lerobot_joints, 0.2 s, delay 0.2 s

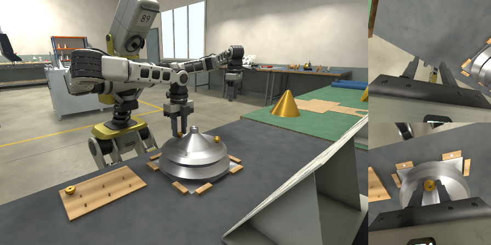R joints 106 17 -104 100 -76 79 85, 399 -14 925, 0 0 -100, 9 100 0, 33. L joints 106 67 -91 102 -81 102 -132, 420 340 1002, 0 0 -100, 21 -98 0, 52. Torso joints 356. Base. Camera 911 -529 1224, -65 69 -34, 73 68 -1
{"right_j1.pos": 106.0, "right_j2.pos": 16.7, "right_j3.pos": -103.6, "right_j4.pos": 99.7, "right_j5.pos": -76.1, "right_j6.pos": 79.1, "right_j7.pos": 85.2, "right_grip.pos": 30, "left_j1.pos": 105.9, "left_j2.pos": 66.8, "left_j3.pos": -90.7, "left_j4.pos": 101.6, "left_j5.pos": -80.9, "left_j6.pos": 102.3, "left_j7.pos": -132.0, "left_grip.pos": 47, "t1.pos": 355.6, "forward.pos": 0.0, "left.pos": 0.0, "turn_left.pos": 0.0}

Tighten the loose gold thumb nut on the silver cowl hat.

{"right_j1.pos": 103.1, "right_j2.pos": 17.2, "right_j3.pos": -100.2, "right_j4.pos": 99.9, "right_j5.pos": -78.7, "right_j6.pos": 82.0, "right_j7.pos": 30.6, "right_grip.pos": 30, "left_j1.pos": 105.9, "left_j2.pos": 66.8, "left_j3.pos": -90.6, "left_j4.pos": 101.6, "left_j5.pos": -80.9, "left_j6.pos": 102.3, "left_j7.pos": -132.0, "left_grip.pos": 47, "t1.pos": 355.4, "forward.pos": -0.2, "left.pos": 0.0, "turn_left.pos": 0.0}
